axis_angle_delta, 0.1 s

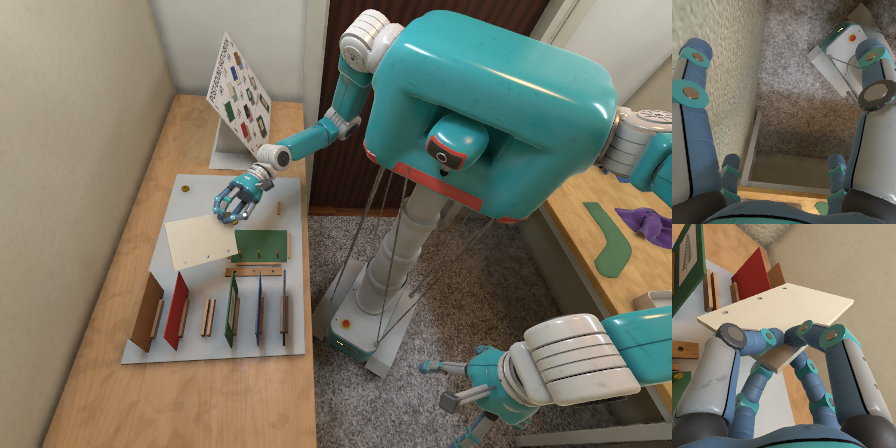R 407 -405 172, 98 0 -19, 2 -100 8, 5, tips 0 -9 120, 10 0 120, 0 9 120, -9 0 120. L 518 179 298, 0 0 -100, 0 -100 0, 126, tips 0 73 123, 73 0 123, 0 -73 123, -73 0 123. Base. Camera 714 -18 793, -57 -20 -79, -48 87 13

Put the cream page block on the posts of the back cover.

right position: -3.3 1.1 -1.0; rotation: 0.77 -0.18 -0.61 9.1; gripper: 0.0; thumb: 0.0 1.4 -0.9; index: -2.2 0.0 -1.6; middle: 0.0 -2.2 -1.6; ring: 2.2 0.0 -1.6
left position: 0.0 0.0 0.0; rotation: -0.43 -0.90 0.11 0.1
base: 0.0 0.0 0.0
